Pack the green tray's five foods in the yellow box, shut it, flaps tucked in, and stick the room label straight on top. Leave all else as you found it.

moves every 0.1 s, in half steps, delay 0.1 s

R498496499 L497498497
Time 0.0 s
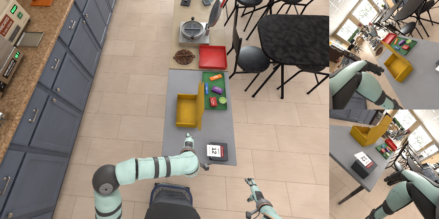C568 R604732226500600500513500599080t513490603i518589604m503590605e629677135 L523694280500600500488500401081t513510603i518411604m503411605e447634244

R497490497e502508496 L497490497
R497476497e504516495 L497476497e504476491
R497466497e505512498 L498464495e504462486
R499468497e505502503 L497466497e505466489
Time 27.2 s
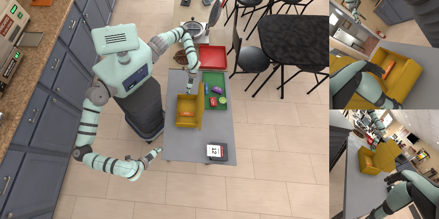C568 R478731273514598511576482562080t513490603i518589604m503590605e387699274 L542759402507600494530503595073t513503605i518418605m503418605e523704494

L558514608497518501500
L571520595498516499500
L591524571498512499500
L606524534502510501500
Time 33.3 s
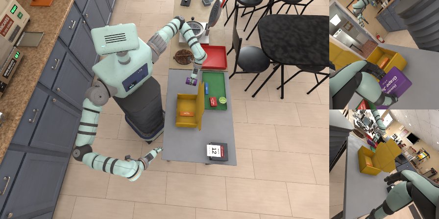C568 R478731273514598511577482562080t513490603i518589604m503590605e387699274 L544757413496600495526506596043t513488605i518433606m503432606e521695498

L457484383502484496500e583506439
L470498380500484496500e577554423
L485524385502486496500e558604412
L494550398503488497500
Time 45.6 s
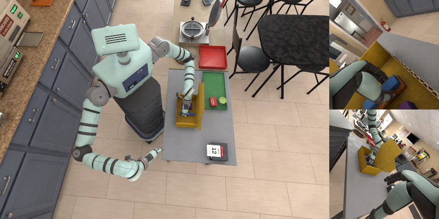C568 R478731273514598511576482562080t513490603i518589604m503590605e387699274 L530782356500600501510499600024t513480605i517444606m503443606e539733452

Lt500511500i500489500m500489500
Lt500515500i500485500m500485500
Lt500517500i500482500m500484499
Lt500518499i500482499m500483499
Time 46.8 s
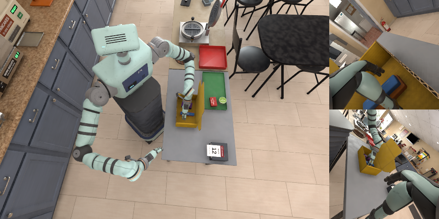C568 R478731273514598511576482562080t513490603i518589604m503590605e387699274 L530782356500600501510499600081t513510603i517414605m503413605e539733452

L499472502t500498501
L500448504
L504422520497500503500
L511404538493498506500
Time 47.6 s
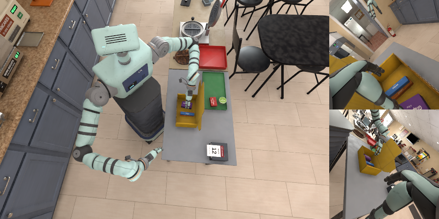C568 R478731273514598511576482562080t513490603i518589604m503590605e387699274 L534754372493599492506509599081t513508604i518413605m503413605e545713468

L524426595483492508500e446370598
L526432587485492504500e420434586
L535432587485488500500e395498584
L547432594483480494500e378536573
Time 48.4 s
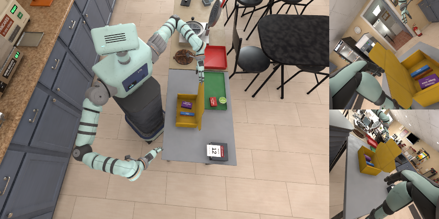C568 R478731274514598511577482562080t513490603i518589604m503590605e387699274 L557729405504595470479531593081t513508604i518413605m503413605e514696501

L611546470512466492500
L604560462517470497500e590496445
L598566460518472499500e587516432
L595568458518476504500e581536421
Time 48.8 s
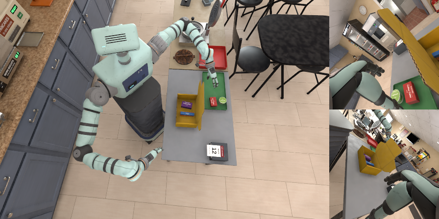C568 R478731273513598511577483562080t513490603i518589604m503590605e387699274 L583743397514598483457521588081t513508604i518413605m503413605e534695489

L591572456519476507500e570560411
L588576453519476507500
L579578453517478506500
L569578457515482505500
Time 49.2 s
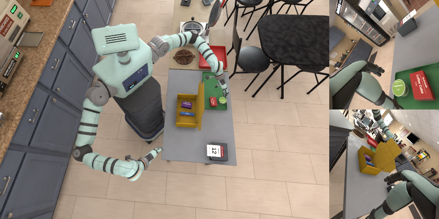C568 R478731273513598511577483562080t513490603i518589604m503590605e387699274 L602760387509600499442506581081t513508604i518413605m503413605e547709469

L546570468512486503500
L524558482508492502500
L508538493
L501514498501498498500
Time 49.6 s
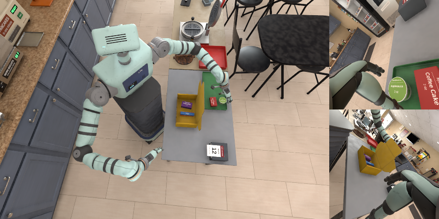C568 R478731273513598511577483562080t513490603i518589604m503590605e387699274 L609772382506600506437500577081t513508604i518413605m503413605e549716458

hold
hold
L501514503t500497500i500501500m500502500
L503530503t500493500i500505500m500506500
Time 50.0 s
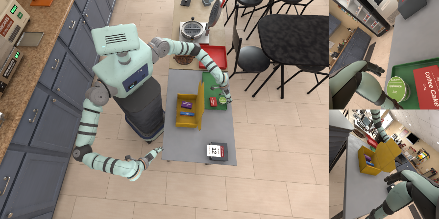C568 R478731273514598511577482562080t513490603i518589604m503590605e387699274 L609773382507600506436500577081t513508604i518413605m503413605e549717456

L501534503i500505500
L499530502t500494500i500505500m500506500
L499520502t500493500i500505500m500506500
L497510501t500493500i500505500m500506500
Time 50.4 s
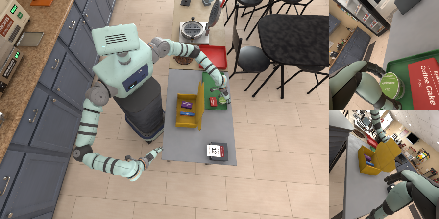C568 R478731273513598511577482562080t513490603i518589604m503590605e387699274 L610781383507600506436500577068t513501604i517420605m503420605e548721454

Lt500494500i500505500m500505500
Lt500494500i500505500m500505500
Lt500494500i500505500m500505500
Lt500494500i500505500m500505500
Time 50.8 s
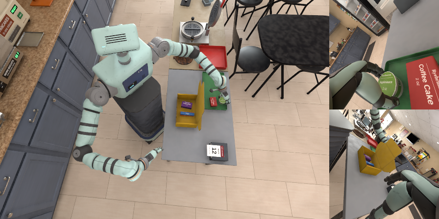C568 R478731273513598511577482562080t513490603i518589604m503590605e387699274 L610782383507600506436500577054t513493604i517426605m503427605e547721454

Lt500495500i500505500m500505500
Lt500499500i500501500m500500501
Lt500494500i500503500m500501500
Lt500489500i500505500m500502500
Lt500488499i500507500m500503499
hold
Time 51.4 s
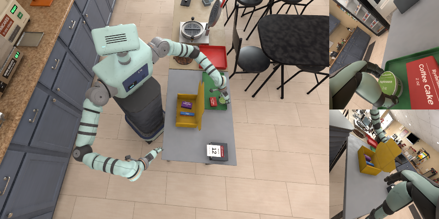C568 R478731273513598511577482562080t513490603i518589604m503590605e387699274 L610782383507600506436500577049t513490604i517428605m503429605e547721454

L497494501t501489499i500509500m500505499
L497472501
L496446505
L483422514503498503500
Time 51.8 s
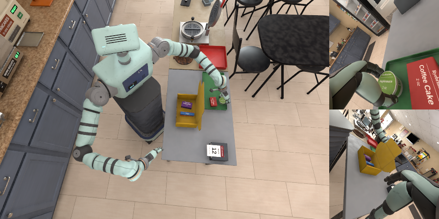C568 R478731273513598511577482562080t513490603i518589604m503590605e387699274 L610780383507600506436500577048t513489605i518429605m503430605e548720455

L468406527508496506500
L452400537512494508500
L441402546513492510500
L433404548515490511500
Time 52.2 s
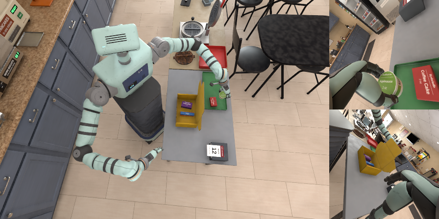C568 R478731273513598511576482562080t513490603i518589604m503590605e387699274 L602759389503599512433493574048t513490605i518429606m503430605e549704467

L426408550518488513500
L423414548520486514500
L419416546520486514500
L414420542522484515500
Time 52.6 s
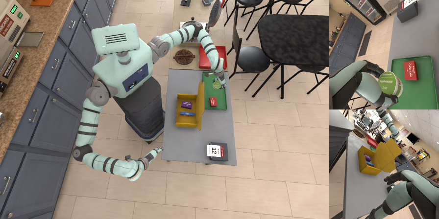C568 R478731274513598511576482562080t513490603i518589604m503590605e387699274 L588742399495597523429480567048t513490605i518429606m503430605e549686474

L407426539522482519500
L403434534523478526500
L396444529523476531500
L389464515518474537500
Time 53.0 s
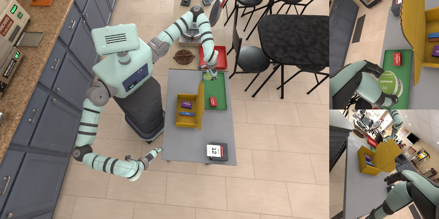C568 R478731273513598511576482562080t513490603i518589604m503590605e387699274 L568727407478591536425461553048t513490605i518429606m503430605e544659474

L387486496513472539500
L398516473506474534500
L409540449499478526500
L422554431492484516500
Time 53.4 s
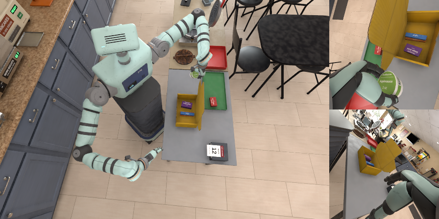C568 R478731274513598511577483562080t513490603i518589604m503590605e387699274 L542725404447577536430437532048t513490605i518429606m503430605e551675469

L435562421489488506500
L447566414486490498500e530610421
L457568412483490490500e515610415
L470570409482490481500e505602414
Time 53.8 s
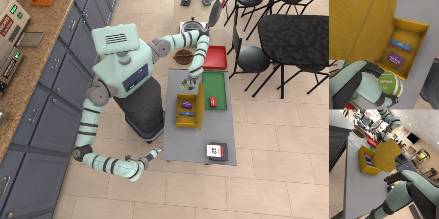C568 R478731273513598511577483562080t513490603i518589604m503590605e387699274 L530738389442577527429436531048t513490605i518429606m503430605e557692457

L481570407483488475500e495592412
L495570407487486467500e486584406
L508570407488482459500
L521568408491480452500
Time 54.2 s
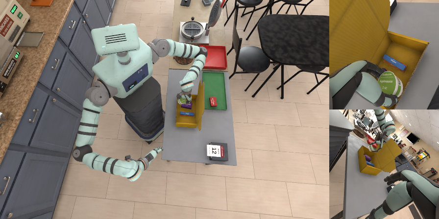C568 R478731273513598511577483562080t513490603i518589604m503590605e387699274 L526754368455588514417453530048t513490605i518429606m503430605e557712437

L529564414497478450500
L531558428500478453500
L529554443501480459500
L523554464503486470500
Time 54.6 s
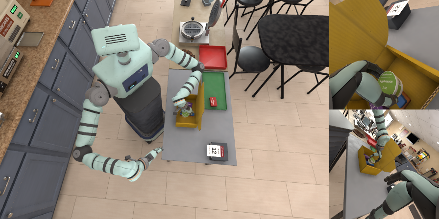C568 R478731273513598511577482562080t513490603i518589604m503590605e387699274 L532769349486599508403485517048t513490605i518429606m503430605e551721416

L516552481501492483500t502488499i498508499m501503500
L509542495500496491500
L503530503
L502516505
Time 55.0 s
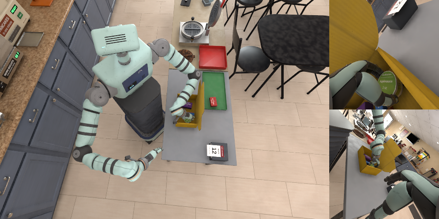C568 R478731273514598511576482562080t513490603i518589604m503590605e387699274 L536780343501600509400500510048t514490605i517429605m503430605e545726408

L501504503
hold
Lt500489499i500508500
Lt500491499i500506500m501503500
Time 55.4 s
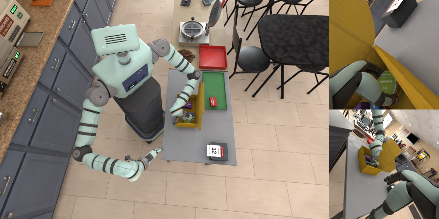C568 R478731273514598511576482562080t513490603i518589604m503590605e387699274 L536782343501600509400501510048t514490605i517429605m503430605e545727408

Lt500497500i500502500m500501500
Lt500501500i499500500m500499500
Lt500501500i499499500
Lt500502500i500498500m500498500
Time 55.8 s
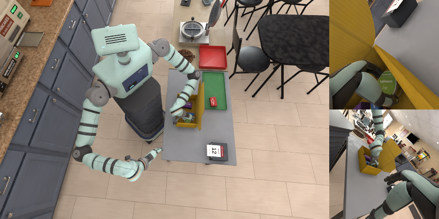C568 R478731273514598511576482562080t513490603i518589604m503590605e387699274 L536782343501600509400501510050t514491605i517428605m503429605e545727408

Lt500502500i500497500m500497500
Lt500507500i500494500m500494500
Lt500512500i500490500m500490500
Lt499511500i501492500m500491500
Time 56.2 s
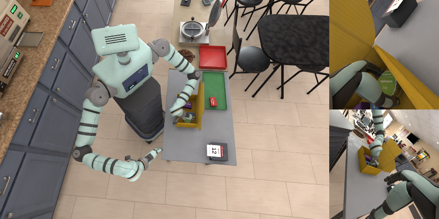C568 R478731273514598511576482562080t513490603i518589604m503590605e387699274 L536782343501600509400501510059t514495605i517423605m503424606e545727408

Li501496500
hold
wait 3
L499494502
L499474502
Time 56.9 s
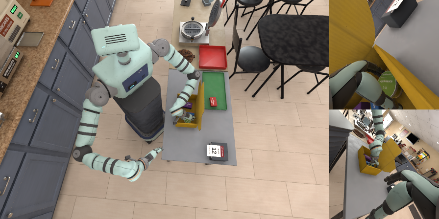C568 R478731273514598511576482562080t513490603i518589604m503590605e387699274 L536782343501600509400501510075t513505605i518417605m503417605e545727408

L497452503500504500500
L480434504495520502500
L464422507490536502500
L458414509488548501500
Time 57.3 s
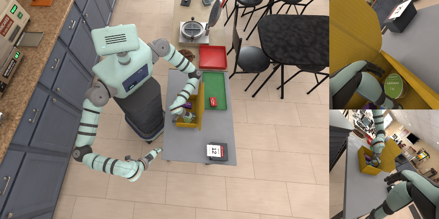C568 R478731273514598511576482562080t513490603i518589604m503590605e387699274 L534773343501600507401500516075t513505605i518417605m503417605e547725410

L461410508488554503500
L468406507489558506500
L477402507493558506500
L491396505496558505500
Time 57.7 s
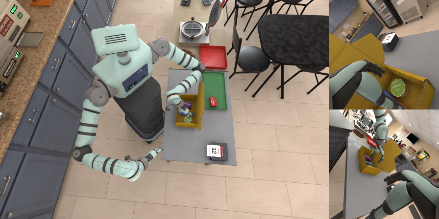C568 R478731273514598511576482562080t513490603i518589604m503590605e387699274 L525752345499600497418501557075t513505605i518417605m503417605e556713417

L505392504498558504500
L520390505500558500500
L534390507501558498500
L549392509502560496500
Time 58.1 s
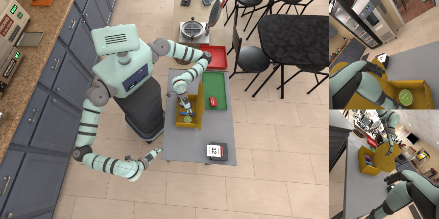C568 R478731273514598511576482562080t513490603i518589604m503590605e387699274 L527732345497600497445501584075t513505605i518417605m503417605e561700425

L560398513501560494500e505448560
L569410519499558493500e499468555
L574426526497556492500e495482548
L579446530495558491500e493496543
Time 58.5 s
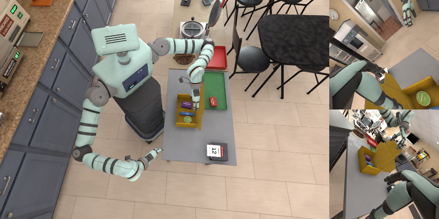C568 R478731273514598511576482562080t513490603i518589604m503590605e387699274 L539710348500600498487502599075t513505605i518417605m503417605e563688438

L581466535495558491500e493510530
L580490541495558491500e493522525
L576512544495558491500e493530515
L573536547495558491500
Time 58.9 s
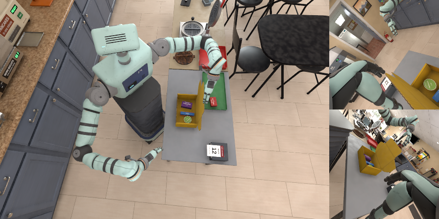C568 R478731273514598511577482562080t513490603i518589604m503590605e387699274 L557703355504600493530505595075t513505605i518417605m503417605e561689446

L569558547497558492500
L562578546500558491500
L556594546501558489500
L548602544502554490500
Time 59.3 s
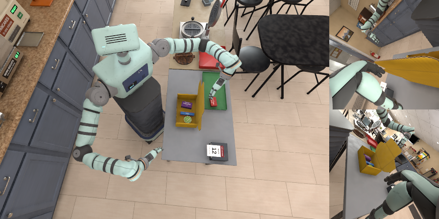C568 R478731273514598511577482562080t513490603i518589604m503590605e387699274 L573714364504599487568507573075t513505605i518417605m503417605e560697446

L542608542502552492500
L538610542502552492500
L535610543502552492500
L532612541501550494500
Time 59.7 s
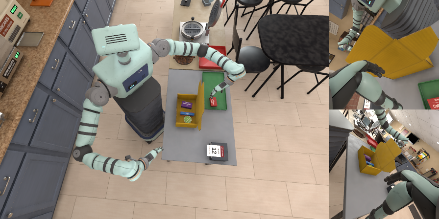C568 R478731273514598511577482562080t513490603i518589604m503590605e387699274 L583737373504599484591503542075t513505605i518417605m503417605e559705442

L527614537501544494500
L521608530503536495500
L514600522503528495500
L505580513503516495500
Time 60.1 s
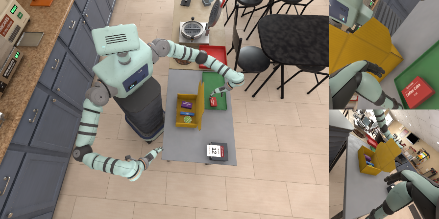C568 R478731273513598511577483562080t513490603i518589604m503590605e387699274 L590761381500598481599502511075t513505605i518417605m503417605e557713432

L499558506503508497500
L497532503
hold
hold
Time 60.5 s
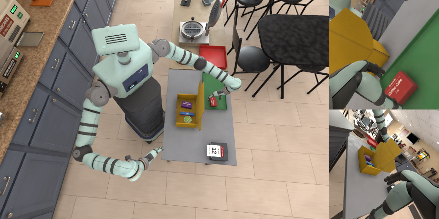C568 R478731273513598511577482562080t513490603i518589604m503590605e387699274 L591775383500598482600501503075t513505605i518417605m503417605e555717425

hold
hold
hold
L502512501501502498500t500496500i500505500m500505500
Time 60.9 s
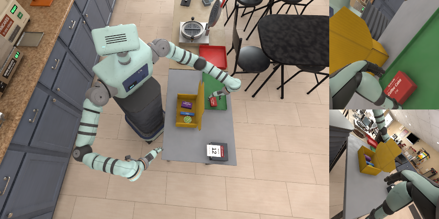C568 R478731273513598511577482562080t513490603i518589604m503590605e387699274 L591775383501598482600500503075t513505605i518417605m503417605e555717425

L504528500
L501532498t500496500i500504500
L497526501t500497500i500504500m500505500
L497516501t500496500i500504500m500505500
